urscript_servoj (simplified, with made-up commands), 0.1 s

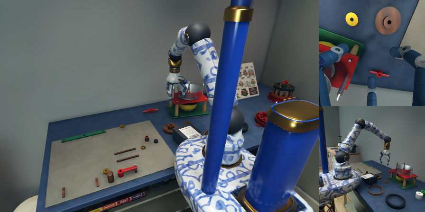R joints -20 29 -28 96 15 60 -86, 533 -12 195, 0 0 -100, 31 95 0, 80, tips 0 -54 147, 38 22 145, -40 23 146. Torso joints 591. Base. Camera -413 479 686, 82 -34 -47, -39 -92 0
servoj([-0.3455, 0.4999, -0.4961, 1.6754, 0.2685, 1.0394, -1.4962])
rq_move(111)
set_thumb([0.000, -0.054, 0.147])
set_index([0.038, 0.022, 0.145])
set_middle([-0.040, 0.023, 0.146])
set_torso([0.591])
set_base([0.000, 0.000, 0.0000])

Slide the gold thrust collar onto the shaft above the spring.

servoj([-0.4530, 0.4601, -0.4960, 1.8012, 0.2682, 0.9556, -1.3819])
rq_move(145)
set_thumb([0.000, -0.046, 0.147])
set_index([0.028, 0.016, 0.134])
set_middle([-0.029, 0.017, 0.135])
set_torso([0.590])
set_base([0.000, 0.000, 0.0001])
